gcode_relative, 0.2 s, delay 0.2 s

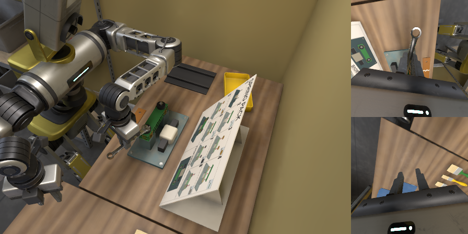R 287 -353 166, 0 0 -100, 77 64 0, 32. L 339 -103 123, 1 0 -100, -96 27 -1, 12. Base. Camera 677 -447 823, -27 57 -78, 89 46 2

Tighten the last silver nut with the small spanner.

T2 G91 G1 X-17.2 Y12.0 Z0.4 A0.0 B0.0 C-12.9 S0.0
